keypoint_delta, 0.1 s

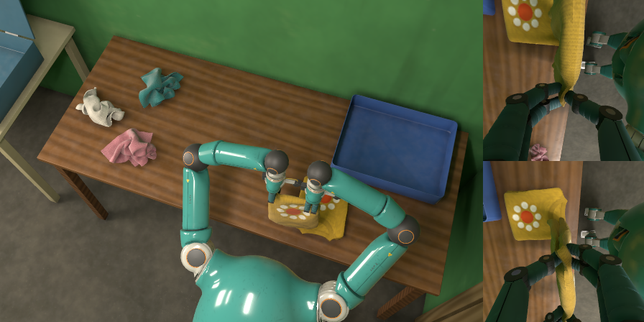R 184 1484 597, 0 100 0, -28 0 -96, 2, tips 0 -8 143, 12 10 145, -12 11 145. L 60 1483 636, 0 100 1, -28 0 -96, 0, tips 0 8 143, 12 -10 145, -12 -8 145. Base. Camera 1775, -3 89 46, 100 3 0

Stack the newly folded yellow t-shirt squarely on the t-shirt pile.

R500500500498500496501500505t500516492i500486494m500485493 L500500500t500483491i500514494m500513494 B492470500
